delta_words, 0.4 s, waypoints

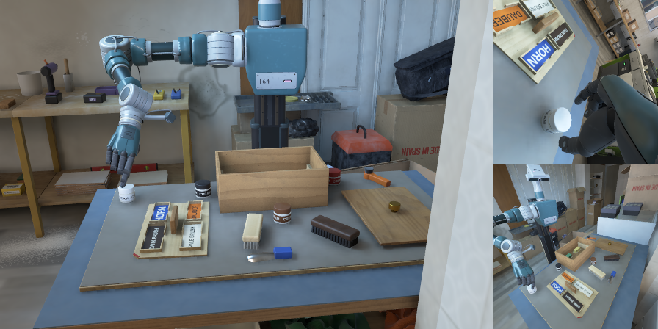R -335 481 1147, -25 96 -8, 11 -6 -99, 38, tips 15 10 124, 15 83 125, 6 44 74, -10 40 66, -21 39 60. Base. Camera 557, -1 36 93, 100 2 0

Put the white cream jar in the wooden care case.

R down 26 near 2 tipaway 1 close 10t500507500i500491500m500500500r500500499l501500499
